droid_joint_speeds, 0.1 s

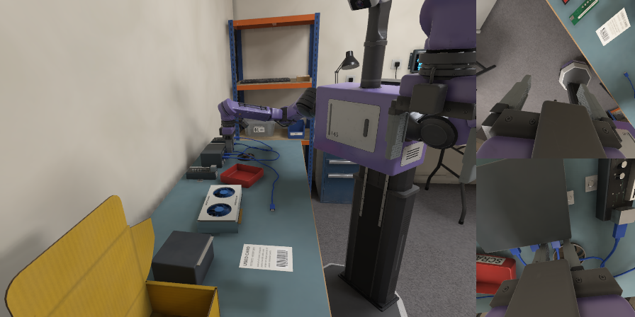R joints 136 124 56 114 -60 -133 84, 307 -554 55, 0 0 -100, -63 -78 0, 30. L joints 163 59 38 92 -10 -132 70, 448 393 341, 0 0 -100, 0 -100 0, 94. Torso joints 732. Base. Camera 866 583 507, -43 -82 -37, -87 49 -6

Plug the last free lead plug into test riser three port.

[-0.13, -0.03, 0.20, 0.08, 0.20, -0.12, 0.12, 0.68, 0.00, 0.00, 0.00, 0.00, 0.00, 0.00, 0.00, 0.00, 0.000, 0.000, 0.000, 0.00]
